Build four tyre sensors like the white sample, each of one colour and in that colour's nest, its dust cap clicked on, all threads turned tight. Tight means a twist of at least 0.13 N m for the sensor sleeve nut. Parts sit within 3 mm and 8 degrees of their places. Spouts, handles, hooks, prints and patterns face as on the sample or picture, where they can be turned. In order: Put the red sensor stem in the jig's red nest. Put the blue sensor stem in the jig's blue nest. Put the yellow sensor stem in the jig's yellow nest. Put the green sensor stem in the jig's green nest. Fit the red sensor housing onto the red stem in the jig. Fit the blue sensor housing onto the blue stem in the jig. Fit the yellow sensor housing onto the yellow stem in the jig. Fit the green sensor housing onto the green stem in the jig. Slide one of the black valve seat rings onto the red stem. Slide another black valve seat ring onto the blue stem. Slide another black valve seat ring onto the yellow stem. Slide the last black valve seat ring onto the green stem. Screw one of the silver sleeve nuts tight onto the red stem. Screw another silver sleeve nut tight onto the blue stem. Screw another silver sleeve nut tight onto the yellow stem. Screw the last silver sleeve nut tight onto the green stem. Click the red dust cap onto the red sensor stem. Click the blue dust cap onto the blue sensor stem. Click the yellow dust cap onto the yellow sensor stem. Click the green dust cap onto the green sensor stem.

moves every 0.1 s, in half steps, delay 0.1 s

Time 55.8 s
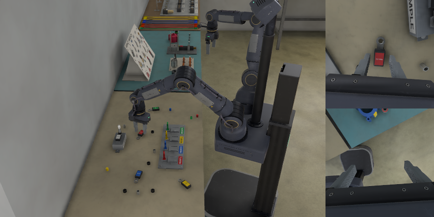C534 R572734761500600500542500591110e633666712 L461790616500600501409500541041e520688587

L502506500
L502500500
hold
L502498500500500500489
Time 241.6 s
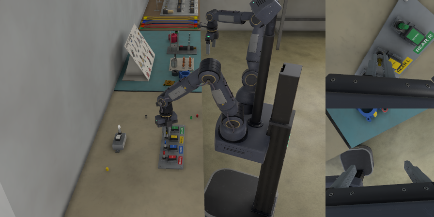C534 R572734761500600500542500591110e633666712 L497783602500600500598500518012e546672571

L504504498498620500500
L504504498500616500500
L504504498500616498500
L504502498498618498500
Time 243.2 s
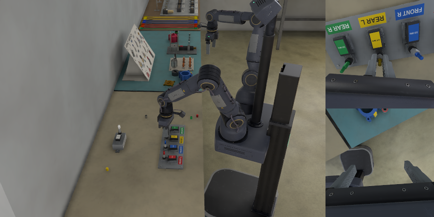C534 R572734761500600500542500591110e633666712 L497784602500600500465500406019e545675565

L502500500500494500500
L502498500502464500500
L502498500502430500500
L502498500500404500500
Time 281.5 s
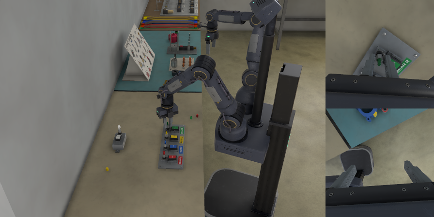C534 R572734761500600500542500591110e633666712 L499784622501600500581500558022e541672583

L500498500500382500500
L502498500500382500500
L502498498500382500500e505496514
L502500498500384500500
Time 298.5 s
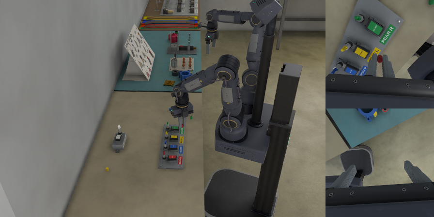C534 R572734761500600500542500591110e632666712 L515773603501600500588499548011e566666568

L439484381498440502500
L437484381498440500500
L437486379500438500500
L442496391500440500500
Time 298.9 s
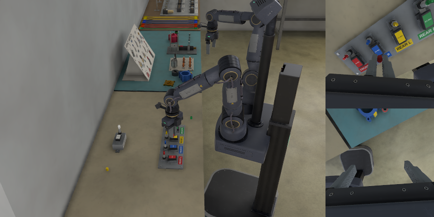C534 R572734761500600500542500591110e632666712 L504770581501600500563499577011e566666568

L450508403498442500500
L464516428498452500500
L480518457498466502500
L491512482498482502500
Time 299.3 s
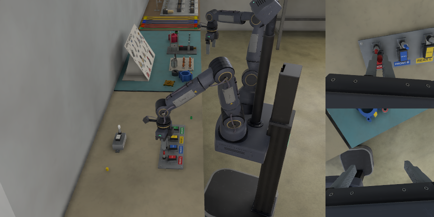C534 R572734761500600500542500591110e632666712 L494772563501600500529500596011e557668568

hold
hold
hold
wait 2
L504504502
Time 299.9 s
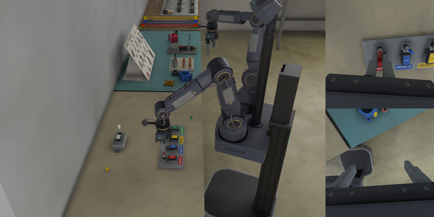C534 R572734761500600500542500591110e632666712 L493773562500600500526500597011e557669568

L504510502
L504514500
L502512498
L502512500
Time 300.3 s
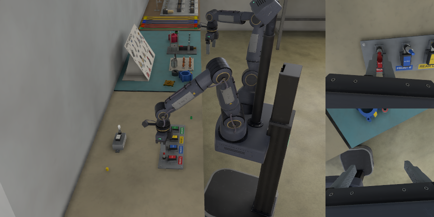C534 R572734761500600500542500591110e632666712 L494775562500600500526500597011e556669568

L502514500
L502510500
hold
hold
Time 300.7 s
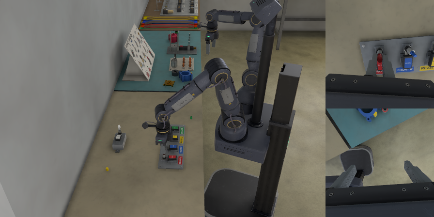C534 R572734761500600500542500591110e632666712 L494777562500600500526500597011e554669568

L502510500
L502518498
L502528498
L502536500
hold
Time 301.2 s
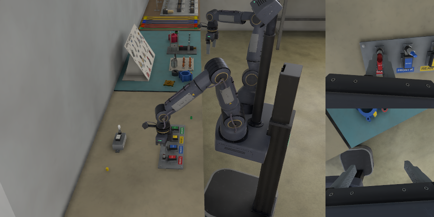C534 R573734761500600500542500591110e632666712 L494777562500600500526500597012e553669568

hold
hold
L504520500
L504506500
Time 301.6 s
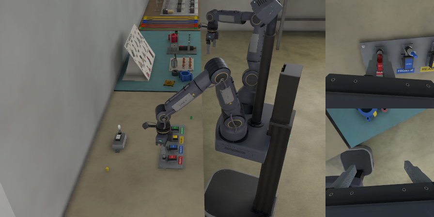C534 R573734761500600500542500591110e632666712 L493778562499600499526501597012e553670568

L502498500
L502492500
hold
hold
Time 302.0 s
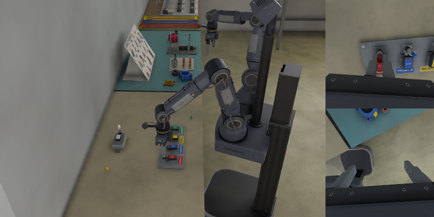C534 R572734761500600500542500591110e632666712 L493777562500600500526500597011e554669569

hold
hold
L504502498
L504504498500500500516
hold
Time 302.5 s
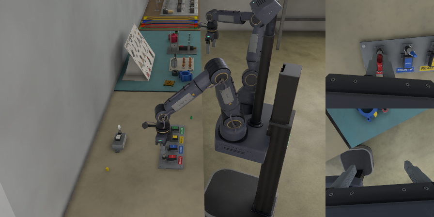C534 R572734761500600500542500591110e632666712 L493777562500600500526500597011e554669568

L502500500
hold
hold
hold
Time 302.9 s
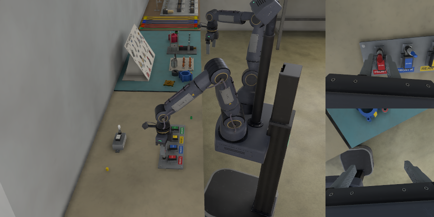C534 R572734761500600500542500591110e632666712 L494778562500600500526500597027e554669568

hold
hold
L502482500
L502464506
L505448526
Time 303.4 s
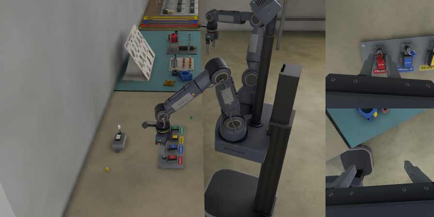C534 R572734761500600500542500591110e632666712 L494774563500600500526500597027e556669568

L507444550
L508460578
L509480598
L510496612
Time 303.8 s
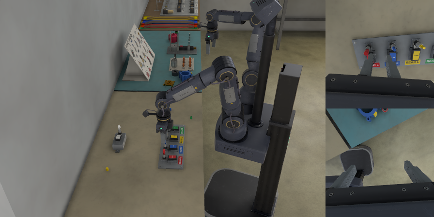C534 R572734761500600500542500591110e632666712 L495766575500600499526500597027e561667569

L510506612
L512510611502500500500
L510510614
L510508612
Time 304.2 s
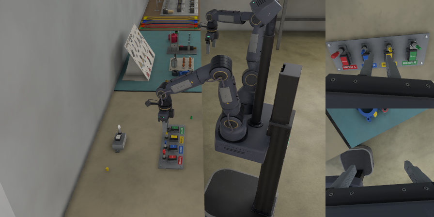C534 R572734761500600500542500591110e632666712 L496768598500600500525500597027e558667571

L510510614
L512510609
L512510609
L510510610
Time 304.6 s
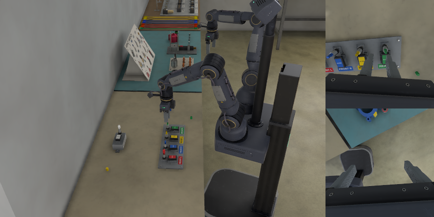C534 R572734761500600500542500591110e633666712 L498770621500600500526500597027e550668578

L510512612
L510518610
L512522607
L510522608
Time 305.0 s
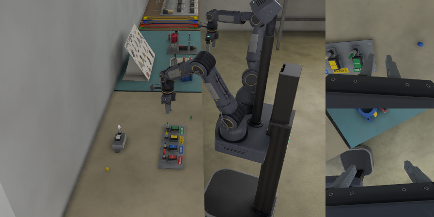C534 R572734761500600500542500591110e633666712 L500773644500600500526500597027e541671590

L510522606
L510526604
L509528592
L508526566e479528549
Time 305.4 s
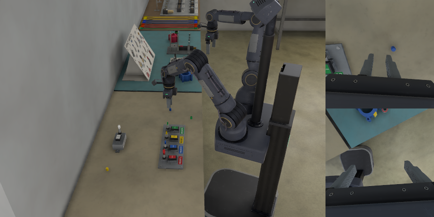C534 R572734761500600500542500591110e633666712 L502778666500600499526500597027e534676607

L506520540
L503512514
L500502502
hold
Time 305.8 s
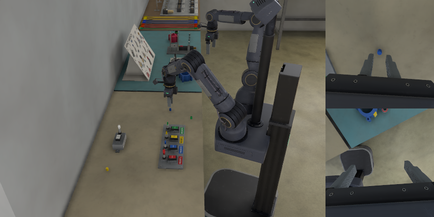C534 R572734761500600500542500591110e633666712 L503782674500600500526500597027e531681614

L500498498
L500500498
L502510498
L502524498
L502536498
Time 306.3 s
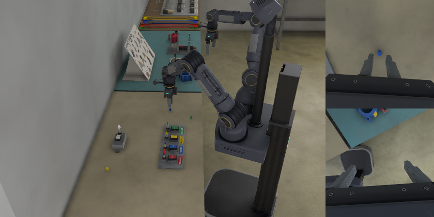C534 R572734761500600500542500591110e633666712 L503784674500600500526500597027e531681615

L500538498500500500490
L500532498
L502520498
L502510498
